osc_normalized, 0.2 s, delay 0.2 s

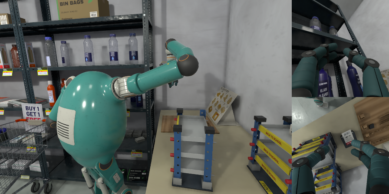R 307 -351 399, 4 -1 -100, 99 12 4, 48, tips 0 -33 145, 12 32 146, -12 32 146. L 287 248 320, 50 -25 83, -5 -96 -27, 13, tips 0 15 145, 12 -15 146, -12 -15 146. Base. Camera -585 -827 539, 77 60 -21, 60 -80 -3

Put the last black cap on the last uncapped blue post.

[0.121, 0.003, 0.005, -0.001, -0.003, -0.069, 0.25, 0.000, 0.000, 0.000, 0.000, 0.000, 0.000, 0.000, 0.000, 0.000, 0.000, 0.000, 0.000, 0.000, 0.000, 0.000, 0.80, 0.000, 0.000, 0.000, 0.000, 0.000, 0.000, 0.000, 0.000, 0.000, 0.000, 0.000, 0.000]
